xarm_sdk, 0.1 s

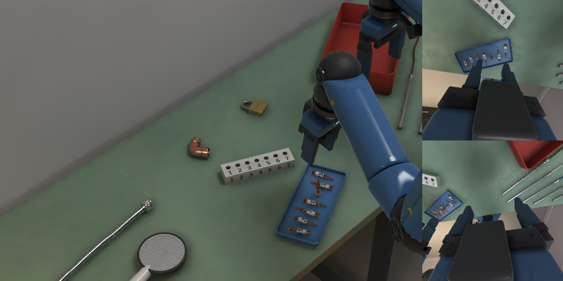R 545 -198 1012, 0 0 -100, 0 -100 0, 94. L 492 50 959, 17 0 -98, 0 -100 0, 45. Camera -166 815 1965, 57 -44 -69, -65 -75 -7
right.set_servo_cartesian([544.9, -197.5, 1011.9, 180.0, 0.0, 0.0])
right.set_gripper_position(850)
left.set_servo_cartesian([491.8, 49.7, 959.3, -179.8, -10.0, 0.1])
left.set_gripper_position(409)

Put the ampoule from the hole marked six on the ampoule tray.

finish()
